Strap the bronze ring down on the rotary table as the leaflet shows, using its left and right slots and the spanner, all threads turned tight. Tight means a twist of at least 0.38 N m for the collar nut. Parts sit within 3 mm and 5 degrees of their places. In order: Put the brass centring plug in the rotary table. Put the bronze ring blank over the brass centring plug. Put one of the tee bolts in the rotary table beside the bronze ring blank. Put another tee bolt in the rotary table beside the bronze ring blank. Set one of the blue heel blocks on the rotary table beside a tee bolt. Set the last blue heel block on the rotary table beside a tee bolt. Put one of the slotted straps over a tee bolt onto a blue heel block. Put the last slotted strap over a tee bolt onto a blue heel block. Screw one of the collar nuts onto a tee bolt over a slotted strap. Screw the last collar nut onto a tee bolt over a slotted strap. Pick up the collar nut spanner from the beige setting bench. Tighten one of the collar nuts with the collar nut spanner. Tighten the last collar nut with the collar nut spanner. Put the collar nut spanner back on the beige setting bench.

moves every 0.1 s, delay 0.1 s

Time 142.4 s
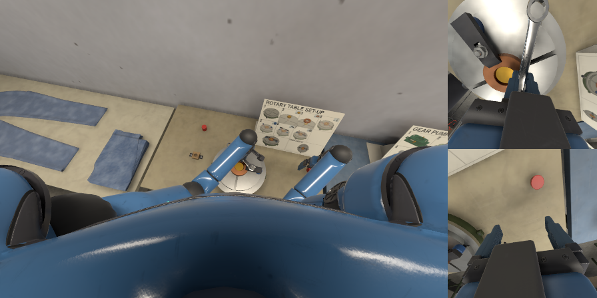C565 R614691306500600500592500462093e558650251 L528695326500600500576500565018e472643269

L507499505500513500500
L512499508500521499500
L516500509500527499500
L518499508500529500500
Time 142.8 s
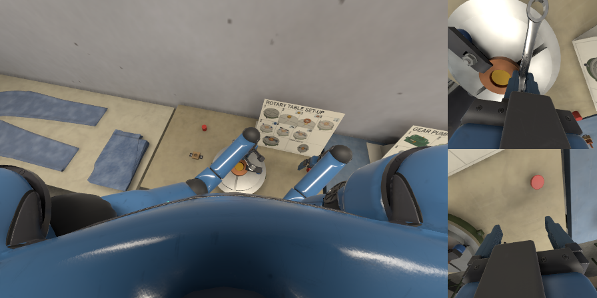C565 R614691306500600500592500462093e558650251 L532695329500600500590500544018e475642272

L519499506500529500500
L519499503500530499500
L520499501500530499500
L520499499499530500500
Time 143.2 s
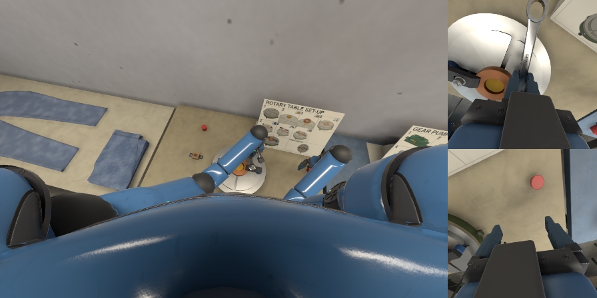C565 R614691306500600500592500462093e558650251 L540695331500600500600500500018e481638276

L519499497499530500500
L519499494500529499500
L518499492500530499500
L517499490500530500500
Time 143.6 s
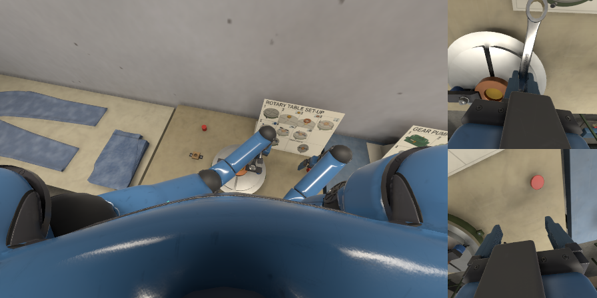C565 R614691306500600500592500462093e558650251 L548695330499600500592500461018e487634278

L516499488499530500500
L514499486499531500500
L512499485499529500500
L507499489500520500500
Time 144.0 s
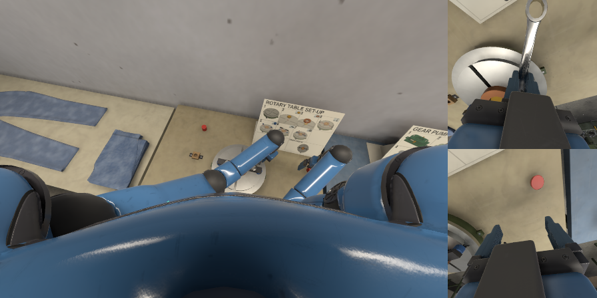C565 R614691306500600500592500462093e558650251 L556695325499600500561500421018e492632277

L502499495
hold
hold
L501499496498505499500
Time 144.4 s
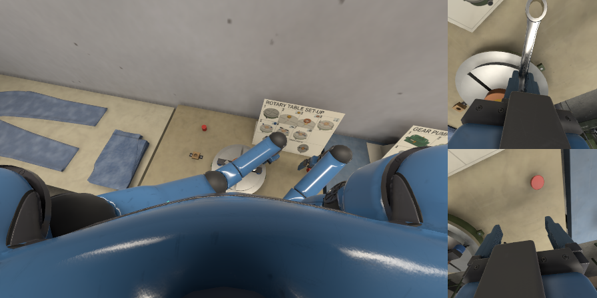C565 R614691306500600500592500462093e558650251 L557695323499600500551501414018e493632276

L502498494497509498500
L502498493497510497500
L502499494497509497500
L501499496497506498500
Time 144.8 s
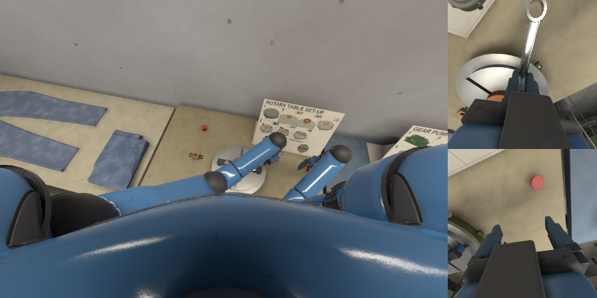C565 R614691306500600500592500462093e558650251 L558695321501600498543497410018e492632276

hold
hold
L500499502500498501500
L501499506501495501500
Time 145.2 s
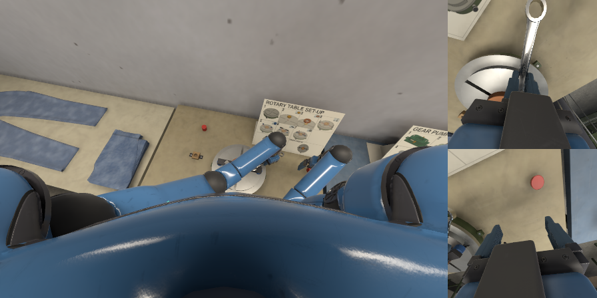C565 R614691306500600500592500462093e558650251 L559695320503600496539495408018e492632276

L505498510501496501500
L508497510
L506491507500499500500
L499486503500497500500
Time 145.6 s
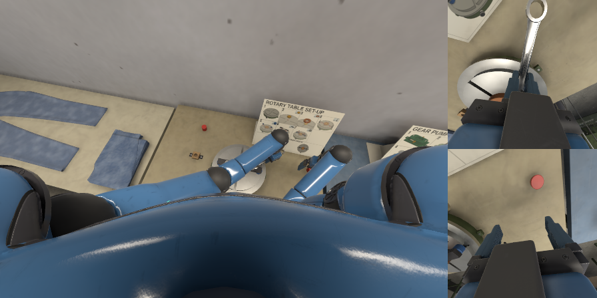C565 R614691306500600500592500462093e558651252 L561694324501600496544496410018e496628279

L486485499501492500500
L471488496501486500500
L456492494500480501500
L446494492499475501500
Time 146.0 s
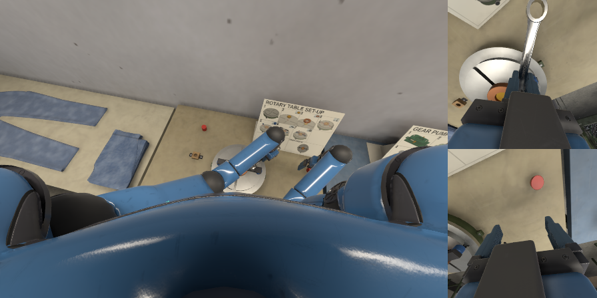C565 R614691306500600500592500462093e558651251 L553689324502600498558497418018e490633277

L439497491499471501500
L437499491500470502500
L436500491500470502500
L436500491500470501500
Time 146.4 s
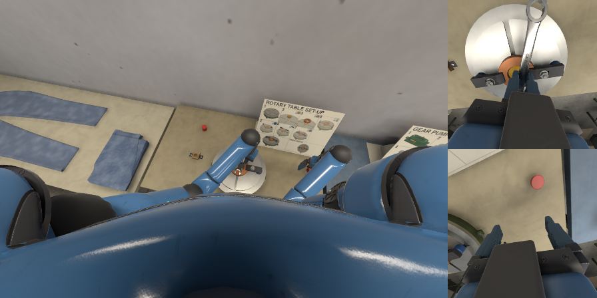C565 R614691306500600500592500462093e558650251 L526687320502600498587498450018e472644267

L436501491500470501500
L436502491499470502500
L436504491499470502500
L436505492500469501500
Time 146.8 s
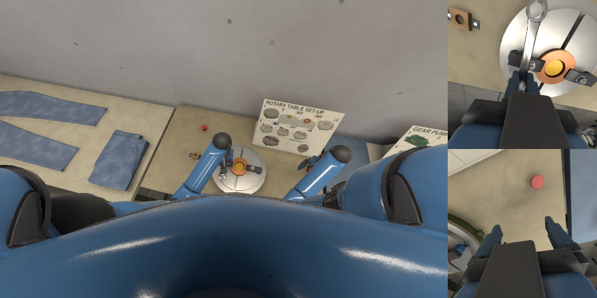C565 R614691306500600500592500462093e558650252 L498688316502600498600498494018e456650255

L436506492501469501500
L436507492501470502500
L437509491500470502500
L437512491500470501500
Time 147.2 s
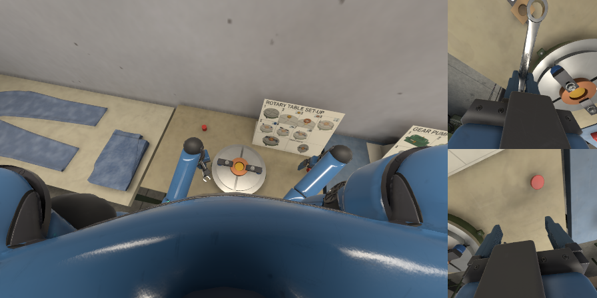C565 R614691306500600500592500462093e558650251 L470691313501600499592499539018e447650240

L438515492500470501500
L439519492500470502500
L442525492500470502500
L447530493501471502500
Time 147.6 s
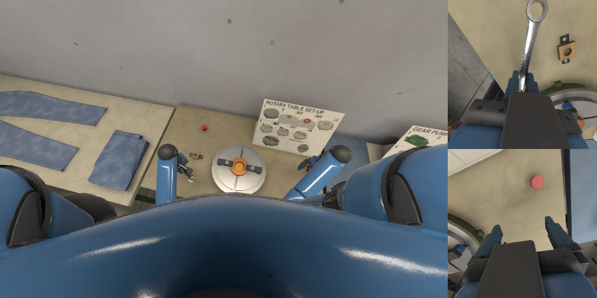C565 R614691306500600500592500462093e558650252 L443698309501600500565499576018e448650231

L458535494501474502500
L471537496500477501500
L483534498500482501500
L492529500501487501500
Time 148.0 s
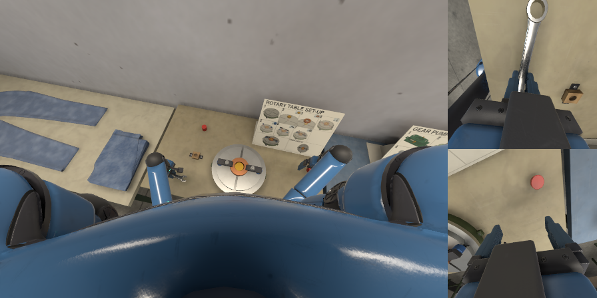C565 R614691306500600500592500462093e558650252 L427713307500600500532500595018e452649231

L498521500501492501500
L500513500
L500506499500500500500
hold
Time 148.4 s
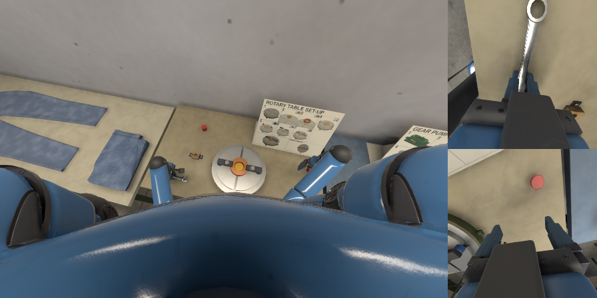C565 R614691306500600500592500462093e558650251 L426721307499600501523499597018e452650232

hold
L500500500
hold
hold
L500500500500500500513
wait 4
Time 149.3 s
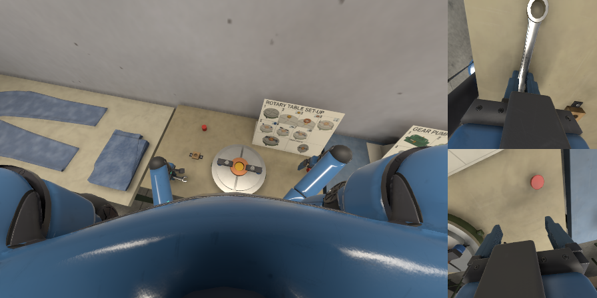C565 R614691306500600500592500462093e558650252 L426722307499600501523499597022e452650232

hold
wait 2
L500490500500500500506
L500479500500500499535
L500468500
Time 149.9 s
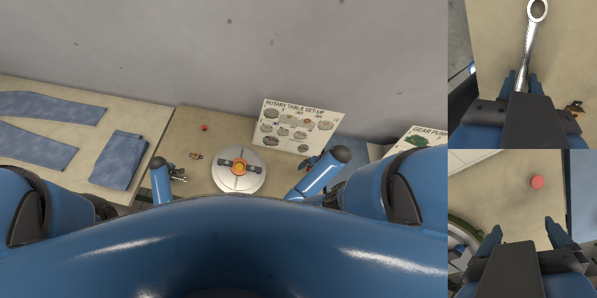C565 R614691306500600500592500462093e558650251 L426720307499600501523499597031e452650231

L500460500500500500540
L500460500500500500540
L500466500499500500540
L500476500499500500535
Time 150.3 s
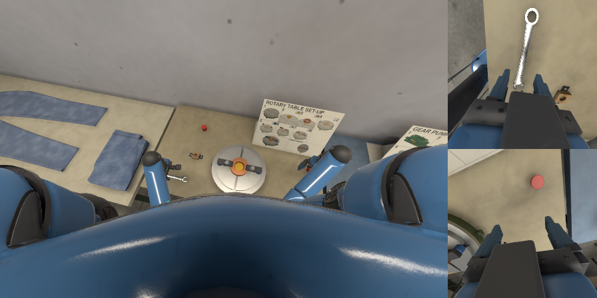C565 R614691306500600500592500462093e558650252 L426704307500600501523499597059e452649231

L500486500
L500494500
L500498500
hold
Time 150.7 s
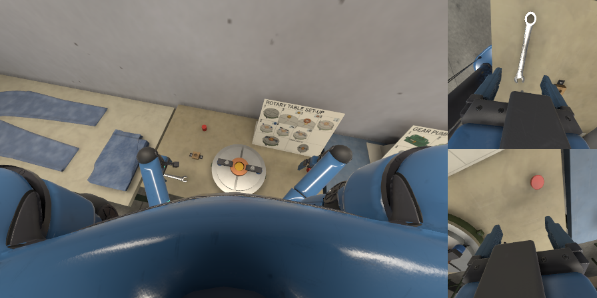C565 R614691306500600500592500462093e558650251 L426697307500600501523500597092e452650232

hold
hold
hold
hold
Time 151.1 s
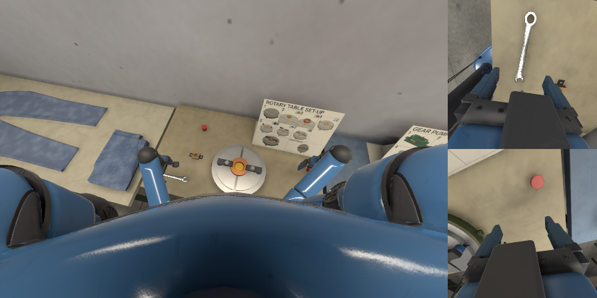C565 R614691306500600500592500462093e558650252 L426697307500600500523500597094e452650232

hold
hold
hold
hold
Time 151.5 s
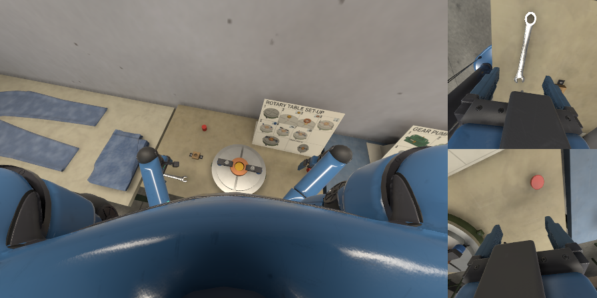C565 R614691306500600500592500462093e558650251 L426697307500600500523500597094e452650232

done
